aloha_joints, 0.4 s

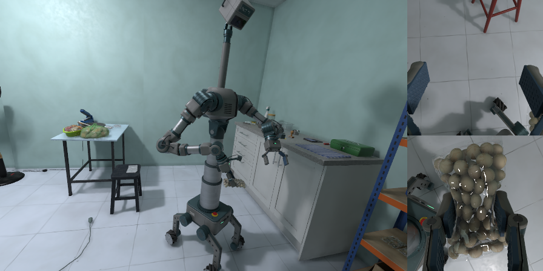R joints -29 27 -4 138 -154 71 -7, 293 -215 110, 46 27 -84, 49 -87 -1, 41. L joints 61 12 -77 105 32 -71 -135, 479 -133 259, 50 -46 -73, -68 -74 0, 96. Torso joints 413. Base. Camera 685 -1013 584, -61 76 -25, 76 64 9
[1.060, 0.214, -1.343, 1.837, 0.566, -1.247, -2.350, 1.00, -0.507, 0.469, -0.065, 2.414, -2.692, 1.239, -0.120, 0.43, 0.413, 0.000, 0.000, 0.000]

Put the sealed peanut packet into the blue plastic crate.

[1.060, 0.213, -1.342, 1.830, 0.568, -1.243, -2.353, 1.00, -0.502, 0.470, -0.066, 2.411, -2.689, 1.241, -0.121, 0.43, 0.413, 0.028, -0.027, 0.094]
